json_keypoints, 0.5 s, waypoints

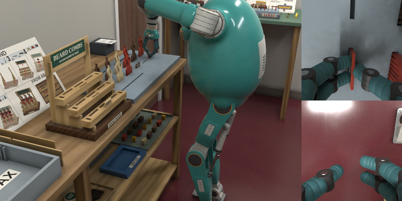R 15 -390 491, 1 -2 -100, 0 100 -2, 21, tips 0 -20 146, 12 18 146, -12 18 146. L 424 -125 905, 7 0 -100, 100 -1 7, 0, tips 0 9 145, 12 -7 146, -12 -7 146. Base. Camera -377 1788 1586, 35 -83 -43, -92 -38 -1
{"right": {"points": [13.9, -388.1, 610.7, 15.4, -410.4, 491.0, 15.4, -369.4, 490.4], "thumb": [0.0, -19.6, 145.7], "index": [11.5, 18.4, 146.5], "middle": [-11.5, 18.4, 146.5]}, "left": {"points": [415.2, -125.4, 1024.4, 433.5, -125.1, 905.4, 413.6, -124.9, 904.0], "thumb": [0.0, 9.2, 144.8], "index": [11.5, -7.1, 146.5], "middle": [-11.5, -6.9, 146.1]}, "base": [0.0, 0.0, 0.000]}

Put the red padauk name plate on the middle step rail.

{"right": {"points": [14.0, -388.0, 610.7, 15.6, -410.5, 491.1, 15.6, -369.2, 490.5], "index": [11.5, 18.3, 146.4], "middle": [-11.5, 18.3, 146.4]}, "left": {"points": [413.9, -109.0, 1047.3, 432.5, -108.7, 928.4, 412.5, -108.5, 926.9], "thumb": [0.0, -11.8, 132.8], "index": [11.5, 10.9, 137.5], "middle": [-11.5, 10.1, 138.1]}}
